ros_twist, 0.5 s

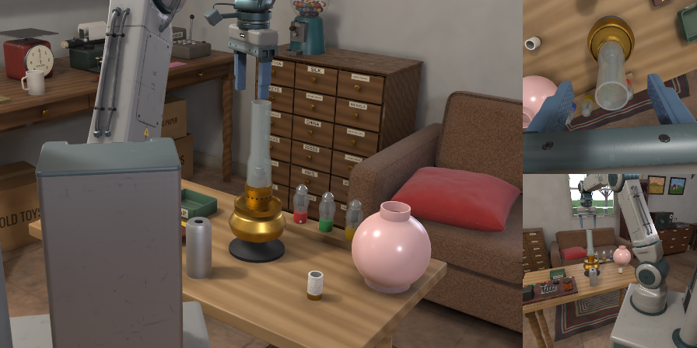R 492 -275 1147, 0 0 -100, 93 36 0, 74. Base. Camera -781 -8 1460, 91 -21 -36, -21 -98 3

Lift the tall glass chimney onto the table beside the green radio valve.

twist: {linear: {x: 0.011, y: -0.032, z: -0.054}, angular: {x: 0.00, y: 0.00, z: 0.00}}
gripper: {position: 0.074}
cmd_vel: {linear: {x: 0.000, y: 0.000}, angular: {z: 0.000}}
